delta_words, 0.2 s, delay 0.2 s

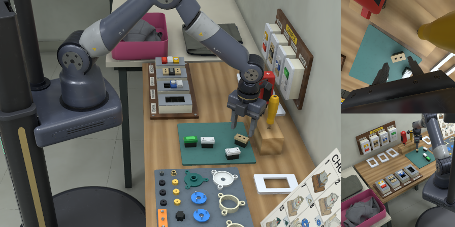R 248 867 1146, -1 100 1, 81 2 -59, 54. Base. Camera 943, 1 58 82, 100 -2 0

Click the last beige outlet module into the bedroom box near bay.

R right 2 down 15 near 1 tipaway 0 B500500500
